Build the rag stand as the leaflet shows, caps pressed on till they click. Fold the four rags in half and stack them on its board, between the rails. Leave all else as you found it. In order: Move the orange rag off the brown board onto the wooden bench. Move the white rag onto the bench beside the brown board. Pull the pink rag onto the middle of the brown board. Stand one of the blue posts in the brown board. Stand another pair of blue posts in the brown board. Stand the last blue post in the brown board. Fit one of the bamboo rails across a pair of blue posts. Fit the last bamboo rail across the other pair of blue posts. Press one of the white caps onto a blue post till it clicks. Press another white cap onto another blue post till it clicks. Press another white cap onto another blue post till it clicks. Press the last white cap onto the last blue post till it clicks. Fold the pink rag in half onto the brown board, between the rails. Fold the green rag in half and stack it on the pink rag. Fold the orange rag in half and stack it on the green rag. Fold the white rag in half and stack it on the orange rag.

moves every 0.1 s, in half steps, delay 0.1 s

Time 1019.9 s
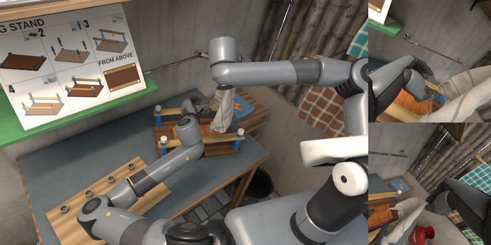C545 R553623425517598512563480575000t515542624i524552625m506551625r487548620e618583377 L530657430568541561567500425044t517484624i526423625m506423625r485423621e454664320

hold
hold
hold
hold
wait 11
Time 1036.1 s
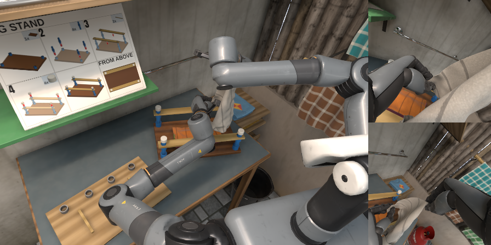C545 R553623425517598512563480575000t515542624i524552625m506551625r487548621e618583377 L541662441568541561567500425000t517463624i524449625m506450625r487448621e465668331

Lt502482494i499511496m500507497
Lt503471487i499518492m500510494
Lt504466484i498520491m500511494
hold
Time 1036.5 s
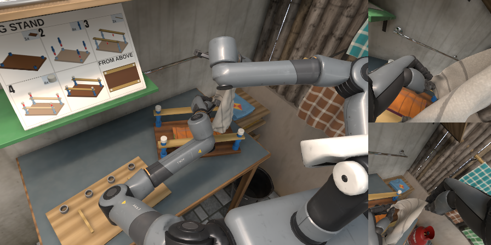C545 R553623425517598512563480575000t515542624i524552625m506551625r487548620e618583377 L541662441568541561567500425000t516462625i524450625m506451625r487452621e465668331

hold
hold
hold
hold
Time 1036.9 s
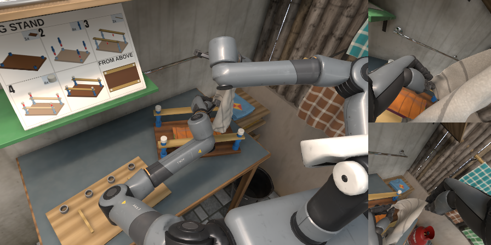C545 R553623425517598512563480575000t515542624i524552625m506551625r487548620e618583377 L541662441568541561567500425000t516462624i524450625m506452625r487452621e465668331

hold
hold
hold
hold
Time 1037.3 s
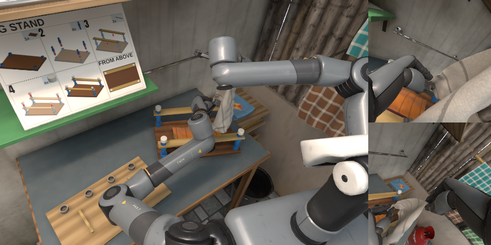C545 R553623425517598512563480575000t515542624i524552625m506551625r487548620e618583377 L541662441568541561567500425000t516462624i524450625m506452625r487452621e465668331

hold
R502500502500496500500 L494494500500504504500
R506500504500490502500e515490491 L488486497498508508500
R510498507500484502500e525480484 L482478497495514510500
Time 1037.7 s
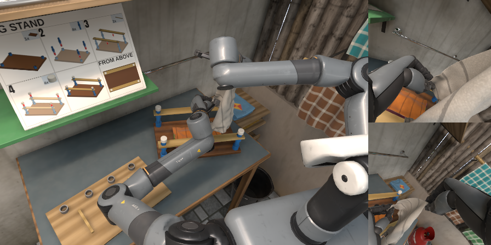C545 R554623425516598513560480577000t515542624i524552625m506551625r487548620e619582377 L539661440568544558564501424000t516462624i524450625m506452625r487452621e463665330

R511496509502480502500e531478480 L476472495495518514500
R511496511502478502500e533482480 L472470494493518516500
R511498511502478502500e535492486 L472472494493518518500
R511498511502478502500e539500492 L474472494495518518500
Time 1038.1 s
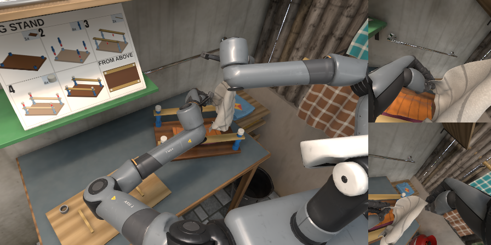C545 R556623427513598516549480585000t515542624i524551625m506551625r487548620e624579373 L534656439570552548555504417000t516462624i524450625m506452625r487452621e457657330

R513498513502478502500 L476474497495518518500
R513498513502478502500 L476474497495518518500
R511500511500478502500 L476474497497516520500e482436495
R509500511500478502500 L478476497497516520500
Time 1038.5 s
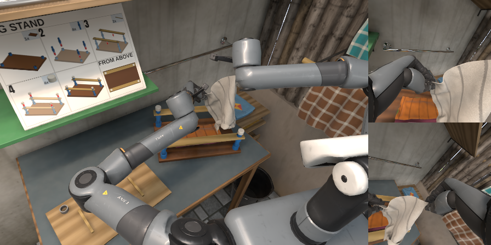C545 R558622430509598518535480592000t515542624i524551625m506551625r487548621e632580372 L529651438568563537542507410000t516461624i524450625m506452625r487452621e451644328

R509500511502476504500 L478476499497516522500
R509502511502476504500 L480480499499514522500
R509504513502478502500 L482480497499514522500
R507506512502478502500 L482480497499514522500
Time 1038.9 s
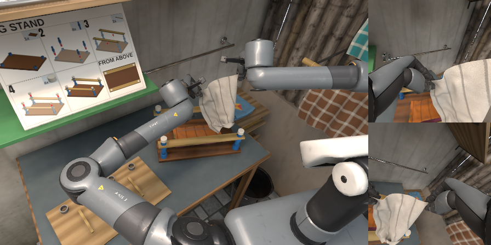C545 R560623433504598520519479596000t514542624i524551625m506551625r487548620e641582371 L525647437561574529530512405000t516461624i524450625m506452625r487452621e449632328

R505506512502478502500 L482482499501514522500
R503508512502478502500 L482484499501512522500
R503508512502478504500 L482482499499510522500
R503512512502478504500 L484482499499510524500
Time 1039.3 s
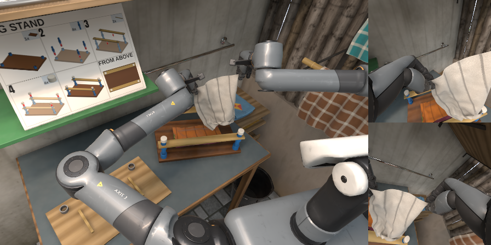C545 R561624435499598522503478598000t514542624i524551625m506551625r487548620e647586370 L520643437550583523519516403000t516461624i524450625m506452625r487452621e449626328

R503512512502478502500 L486484501500510524500
R501514514502478502500 L486486501500508524500
R499516516502476502500 L486486501500504526500
R497522520500476502500 L488488501500502526500
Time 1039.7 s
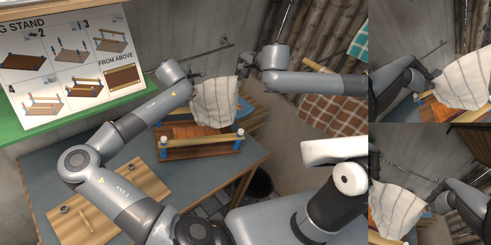C545 R561627438493597522487477596000t514542624i524551625m506551625r487548620e652589370 L516640437535591520509518402000t516461624i524450625m506452625r487452621e450621329

R497524524500480500500 L490488501500500526500
R494528528500486498500 L492490503500496526500
R490532531498494496500 L492494505500494524500e513476513
R488532535498498496500 L491496509500494524500e517478517
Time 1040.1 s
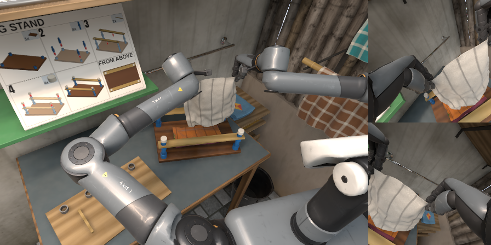C545 R560633444492597521474478594000t514542624i524551625m506551625r487548620e654593371 L514638437517596521507520402000t516461624i524450625m506452625r487452621e453617331

R488526537498500496500 L491498517500494524500
R490524537 L490506529501494520500
R492520540 L490512539501496514500
R494516538 L491516542500498508500
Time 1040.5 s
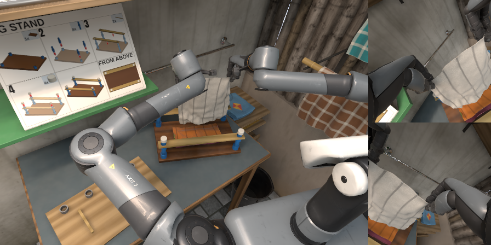C545 R557639452494598519473480594000t514542624i524551625m506551625r487548620e648595375 L511638442500598521508521403000t516461624i524450625m506452625r487452621e457614336

R494512534 L494514538
R495510524 L494510528
R495506516 L495508518
R498502506 L498504508
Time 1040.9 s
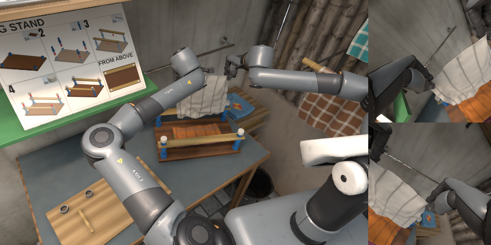C545 R556642459494598519473480594000t514542624i524551625m506551625r487548620e644597378 L509641450498598520508521402000t516461624i524450625m506452625r487452621e461616341

hold
hold
hold
hold
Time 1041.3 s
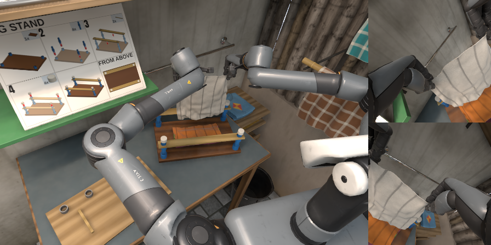C545 R556642459494598520473479594000t514542624i524551625m506551625r487548620e644597379 L509642450498598521508521403000t516461624i524450625m506452625r487452621e461616341

hold
hold
hold
hold
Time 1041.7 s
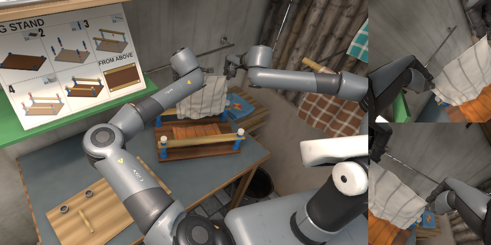C545 R556642459494598520473479594000t514542624i524551625m506551625r487548620e644597379 L509642450498598521508521403000t516461624i524450625m506452625r487452621e461616341

hold
hold
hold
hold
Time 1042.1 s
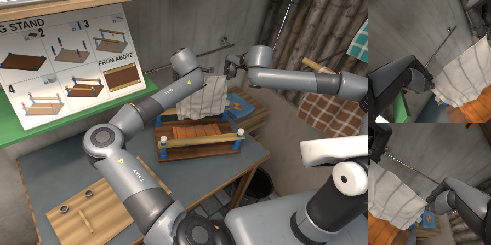C545 R556642459494598520473479594000t514542624i524551625m506551625r487548620e644597379 L509642450498598521508521403000t516461624i524450625m506452625r487452621e461616341

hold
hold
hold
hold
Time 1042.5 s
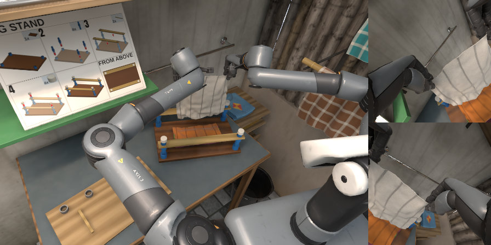C545 R556642459494598520473479594000t514542624i524551625m506551625r487548620e644597379 L509642450498598521508521403000t516461624i524450625m506452625r487452621e461616341

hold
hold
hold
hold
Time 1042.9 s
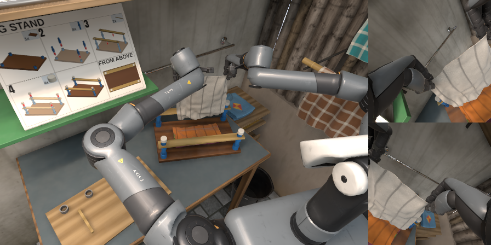C545 R556642459494598520473479594000t514542624i524551625m506551625r487548620e644597379 L509642450498598521508521403000t516461624i524450625m506452625r487452621e461616341

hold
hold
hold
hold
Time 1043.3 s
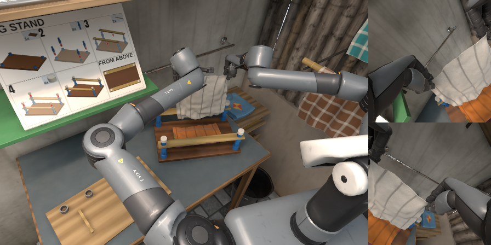C545 R556642459494598520473479594000t514542624i524551625m506551625r487548620e644597379 L509642450498598521508521403000t516461624i524450625m506452625r487452621e461616341

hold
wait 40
R500502504 L500504504
R500506508498500498500e492498503 L498508508498498500500
R499514514496500498500e486496505 L495512512496498500500
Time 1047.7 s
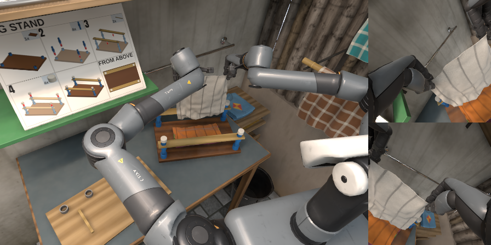C545 R556642459494598520474479594000t514542624i524551625m506551625r487548620e644597379 L509642451498598521508521403000t516461624i524450625m506452625r487452621e461616341

R497516518496500498500 L497516516496498500500
R497516518496500500500 L497518518496498500500
R499518518496500500500 L495518518494498500500
R499518516496500498500 L495518516494498500500
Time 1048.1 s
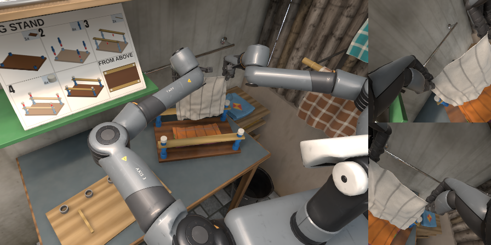C545 R555645463495598517474483595000t514542624i524551625m506551625r487548620e640597380 L508645454498598518510518402000t516461624i524450625m506452625r487452621e464617344

R499518516494502498500 L495516516496498500500
R497518516 L495518516496498500500
R497520514496500500500 L495520514496498500500
R499520514496502498500 L497522512496498500500
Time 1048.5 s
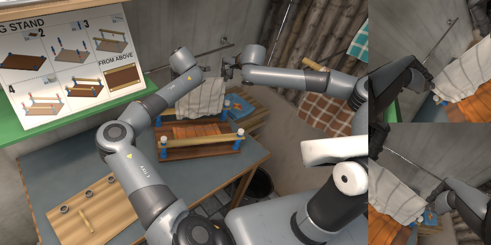C545 R555649466497599513474486596000t514542624i524551625m506551625r487548620e637599383 L507649457498599514512514402000t516461624i524450625m506452625r487452621e467618347

R499520512496502498500 L497520512496498500500
R497522510496500500500 L497520512496498500500
R497522510496500500500 L499522510496498500500
R497522510496502500500 L500522508496500500500e510502507
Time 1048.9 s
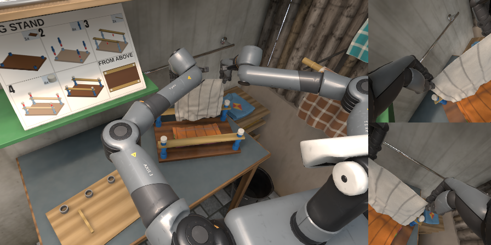C545 R555654469498599510475490596000t514542624i524551625m506551625r487548620e634602384 L506654460499599510513510401000t516461624i524450625m506452625r487452621e470620349

R498522508496502498500 L500522508496500500500e511502509
R498524508 L498522508e509508509
R500522508498500500500 L497524510498498500500e510510507
R499522510498500500500 L497522510e508508504
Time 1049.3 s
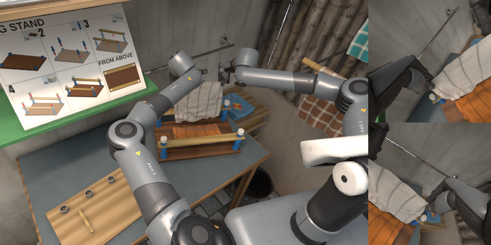C545 R554659471499600507476493597000t514542624i524551625m506551625r487548620e631604386 L506659462499600507514507401000t516461624i524450625m506452625r487452621e472622351

R499522510 L499522510498500500500
R499520510498500500500 L497518510
R498516508 L498516508
R498512504 L498512504500500500500
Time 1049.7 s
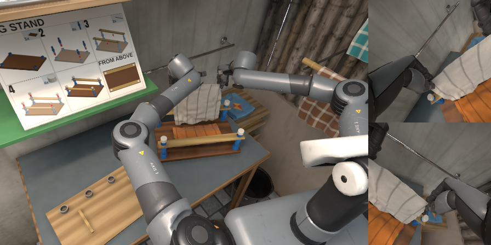C545 R554664474499600505476495597000t514542624i524551625m506551625r487548620e629607387 L506664464499600506514506401000t516461624i524450625m506452625r487452621e474624353

R500508504 L500510502
hold
hold
hold
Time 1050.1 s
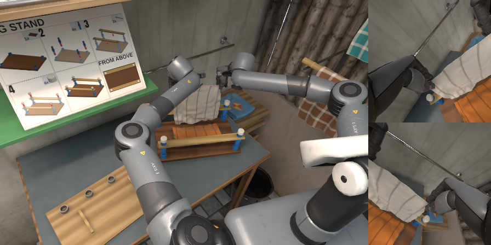C545 R554666474499600505476494597000t514542624i524551625m506551625r487548620e628608388 L505666465499600506514506401000t516461624i524450625m506452625r487452621e475624353

R500500498
hold
hold
hold
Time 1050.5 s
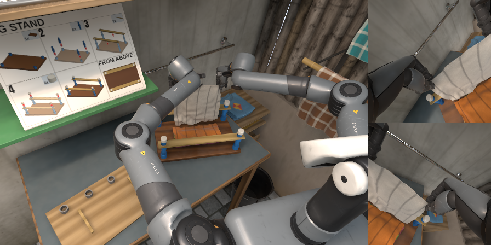C545 R554666474499600506476494597000t514542624i524551625m506551625r487548620e628608388 L505666465499600506514506401000t516461624i524450625m506452625r487452621e475624353

L500500500
hold
hold
hold
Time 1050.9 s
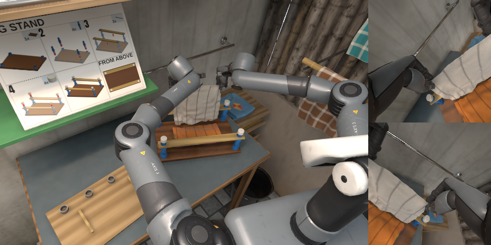C545 R554666474499600506476494597000t514542624i524551625m506551625r487548620e628608388 L505666465499600506514506401000t516461624i524450625m506452625r487452621e475624353

hold
hold
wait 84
R500500500
R500504500 L498504500
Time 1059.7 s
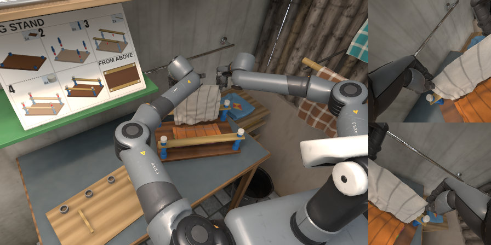C545 R554666474499600506476494597000t514542624i524551625m506551625r487548620e628608388 L505666465499600506514506401000t516461624i524450625m506452625r487452621e475624353

R500510500 L498508500
R500516502 L498516500
R500520502498502500500e494502502 L498520500
R500520498 L498522498
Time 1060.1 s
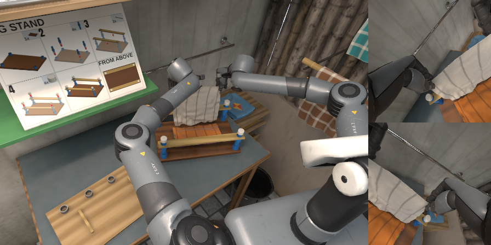C545 R554669474499600505476495597000t514542624i524551625m506551625r487548620e628609388 L505669465499600506514506401000t516461624i524450625m506452625r487452621e475625353

R498518494502500500500 L500520494
R503520490 L501520490
R503518486502500502500 L503516488502500498500
R503514484504500502500 L503514484504500500500
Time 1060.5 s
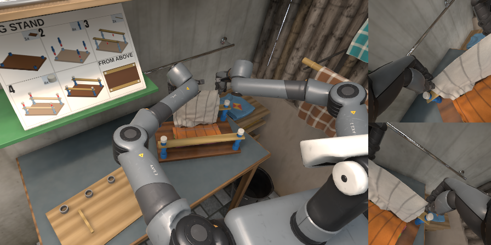C545 R554673473499600506476494597000t514542624i524551625m506551625r487548620e629609388 L505673463499600506514506401000t516461624i524450625m506452625r487452621e473627352

R505512482 L503512482
R503508480502498500500 L503510480502502500500
R503506478502498500500 L503506478502502500500
R503506478504498500500 L503506476504502500500
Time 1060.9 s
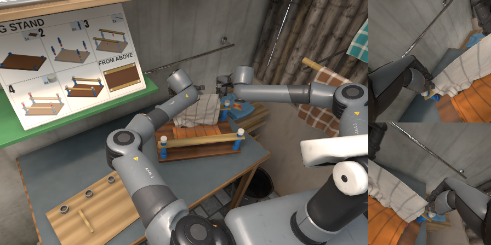C545 R555675469498600508476492597000t514542624i524551625m506551625r487548620e632610387 L506676460499600508513509401000t516461624i524450625m506452625r487452621e469629349

R505506478 L503506478
R505508480502500502500 L505508478502500500500
R503508480502500502500e514498495 L503508478502500500500
R503510480504498500500e514498495 L503510480504502500500e481498485
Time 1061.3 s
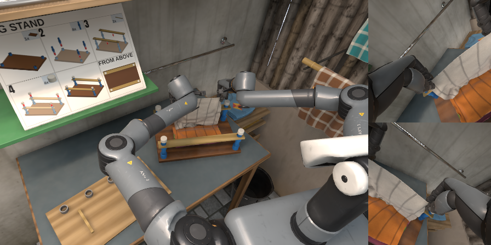C545 R555677465497599510475489596000t514542624i524551625m506551625r487548620e636610386 L507677455499599511513511401000t516461624i524450625m506452625r487452621e465630346

R503510480504498500500e514498495 L503510480
R503510480 L505510480502502500500
R505510480504500502500 L505512480504502500500
R505514480 L503514482504502500500
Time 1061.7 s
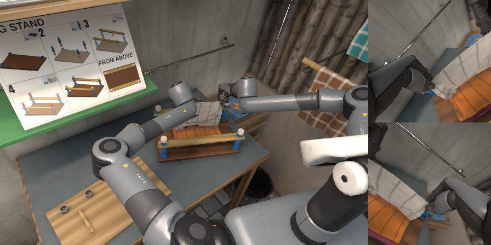C545 R556679460496599514475486596000t514542624i524551625m506551625r487548620e640610385 L508680450499599514511514402000t516461624i524450625m506452625r487452621e461631342

R503514482504500500500 L503514482504500500500
R503512484504500500500 L503512482504500500500
R503514482504500500500 L503514480504502500500
R503514482504500502500 L503514482504502500500
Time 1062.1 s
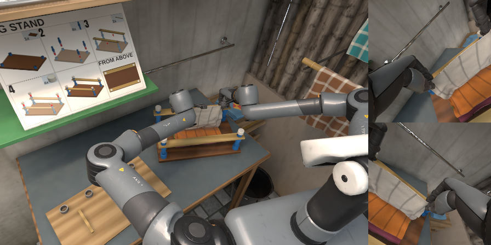C545 R557682457496599516475483595000t514542624i524551625m506551625r487548620e642612385 L508682447498599517511517402000t516461624i524450625m506452625r487452621e459633340

R503516482504500502500 L503516484
R505516484504500500500 L503516484504500500500
R505518484504498500500 L503516484
R503516486504498502500 L503518484504502500500
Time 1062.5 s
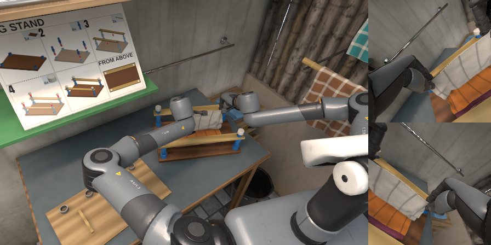C545 R558686453495598519475480595000t514542624i524551625m506551625r487548620e645614384 L509686444498598520510520403000t516461624i524450625m506452625r487452621e457635338

R501516486 L503516486504502500500
R503518486504500500500 L501518486504500500500
R503518486506500500500 L503518486504502500500
R503518486 L503518486504502500500
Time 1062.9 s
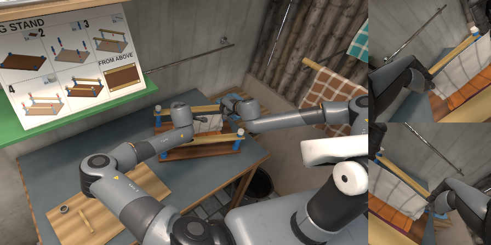C545 R558689450494597522474477594000t514542624i524551625m506551625r487548620e647617384 L509689441498597523510523403000t516461624i524450625m506452625r487452621e455638335

R503516488504498502500e504506498 L503516486504500500500
R503516488 L503516486504500500500
R503512488504498500500 L501514488504502500500
R503510490 L500510492e496502494
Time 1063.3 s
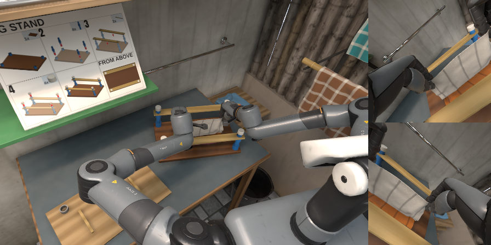C545 R559693448493597525474474593000t514542624i524551625m506551625r487548620e648619384 L510693438498597526509526404000t516461624i524450625m506452625r487452621e454641333

R502508494 L500508494502500500500e498498498
R500504498
hold
hold
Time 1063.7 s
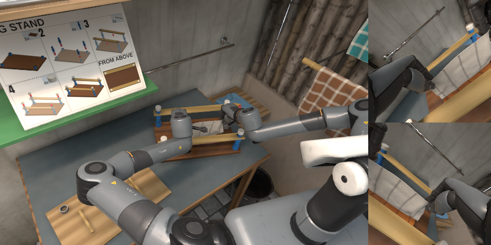C545 R559694447493596526473473593000t514542624i524551625m506551625r487548620e648620383 L510694437498596527508527404000t516461624i524450625m506452625r487452621e453641332

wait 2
R500496502 L500496502
R500492504 L500492504498500500500
R500486506498502500500 L500488506
R500484508 L498484508498498502500
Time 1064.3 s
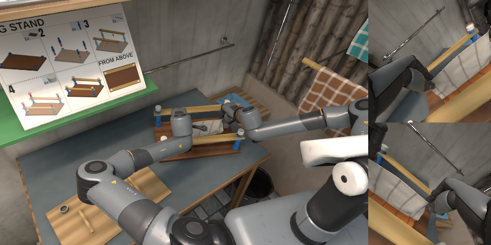C545 R559693447493596526474473593000t514542624i524551625m506551625r487548620e648619383 L510693438498596526509527404000t516461624i524450625m506452625r487452621e453641332

R498482508 L497482510
R498482508498500500500 L497482510498500500500
R500482508 L498482508496500500500
R500482508498502500500 L496480508
